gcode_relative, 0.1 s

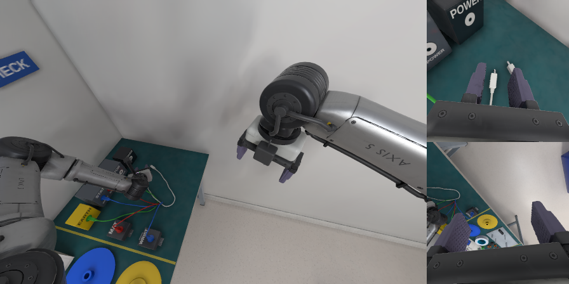R 444 62 453, 0 0 -100, 0 -100 0, 94. L 332 566 64, 47 69 -54, 83 -56 0, 36. Base. Camera 223 45 749, 53 37 -76, 58 -82 0

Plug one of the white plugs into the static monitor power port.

T2 G91 G1 X0.2 Y0.7 Z-3.5 A-0.2 B-0.1 C-0.1 S36.1
